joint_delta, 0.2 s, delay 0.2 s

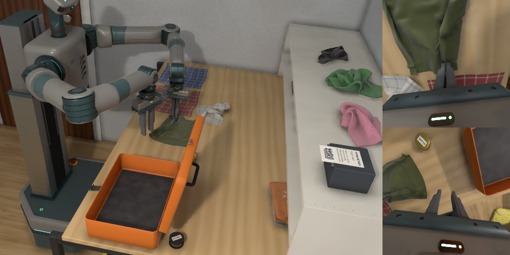R joints 109 45 -103 120 -78 84 -77, 516 -209 131, 0 1 -100, -51 -86 0, 32. L joints 91 28 -98 105 89 -83 -14, 574 98 17, -1 0 -100, -100 0 1, 4. Torso joints 586. Base. Camera 875 -1472 1068, -11 81 -57, 98 18 6

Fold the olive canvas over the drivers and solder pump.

L504499503502504496502502 B500500500
